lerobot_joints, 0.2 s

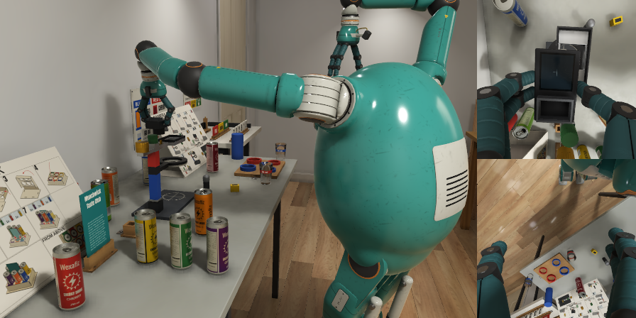R joints 6 146 44 115 -26 89 141, 243 -183 461, 0 0 -100, 0 100 0, 126, tips 0 -75 146, 12 74 147, -12 74 147. L joints 92 54 -57 44 -88 95 -135, 631 331 297, 14 -20 -97, -82 -57 0, 45, tips 0 31 144, 12 -31 146, -12 -32 146. Torso joints 483. Base. Camera -602 1010 523, 74 -62 -25, -64 -77 0
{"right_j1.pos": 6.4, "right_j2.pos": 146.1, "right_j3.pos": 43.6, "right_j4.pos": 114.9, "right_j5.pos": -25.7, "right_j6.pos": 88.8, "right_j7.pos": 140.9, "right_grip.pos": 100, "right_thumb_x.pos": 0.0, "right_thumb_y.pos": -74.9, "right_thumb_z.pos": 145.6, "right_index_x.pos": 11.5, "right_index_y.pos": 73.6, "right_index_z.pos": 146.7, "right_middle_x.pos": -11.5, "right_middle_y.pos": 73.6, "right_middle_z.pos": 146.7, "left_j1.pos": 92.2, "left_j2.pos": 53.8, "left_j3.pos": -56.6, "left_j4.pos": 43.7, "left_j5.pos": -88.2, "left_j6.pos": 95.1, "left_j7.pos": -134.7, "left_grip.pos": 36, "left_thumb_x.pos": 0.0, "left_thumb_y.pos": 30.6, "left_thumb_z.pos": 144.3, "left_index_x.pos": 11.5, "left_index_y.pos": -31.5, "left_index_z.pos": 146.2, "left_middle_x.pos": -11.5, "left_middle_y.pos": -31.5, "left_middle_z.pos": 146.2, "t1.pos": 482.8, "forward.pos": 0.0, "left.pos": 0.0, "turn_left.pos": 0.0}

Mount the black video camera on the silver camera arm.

{"right_j1.pos": 6.4, "right_j2.pos": 146.0, "right_j3.pos": 43.6, "right_j4.pos": 115.0, "right_j5.pos": -25.7, "right_j6.pos": 88.8, "right_j7.pos": 140.9, "right_grip.pos": 100, "right_thumb_x.pos": 0.0, "right_thumb_y.pos": -74.9, "right_thumb_z.pos": 145.6, "right_index_x.pos": 11.5, "right_index_y.pos": 73.6, "right_index_z.pos": 146.8, "right_middle_x.pos": -11.5, "right_middle_y.pos": 73.6, "right_middle_z.pos": 146.8, "left_j1.pos": 91.2, "left_j2.pos": 53.6, "left_j3.pos": -56.5, "left_j4.pos": 48.9, "left_j5.pos": -88.3, "left_j6.pos": 93.8, "left_j7.pos": -129.9, "left_grip.pos": 24, "left_thumb_x.pos": 0.0, "left_thumb_y.pos": -9.5, "left_thumb_z.pos": 124.7, "left_index_x.pos": 11.5, "left_index_y.pos": 1.6, "left_index_z.pos": 134.2, "left_middle_x.pos": -11.5, "left_middle_y.pos": 1.5, "left_middle_z.pos": 134.2, "t1.pos": 482.9, "forward.pos": 0.0, "left.pos": 0.0, "turn_left.pos": 0.0}
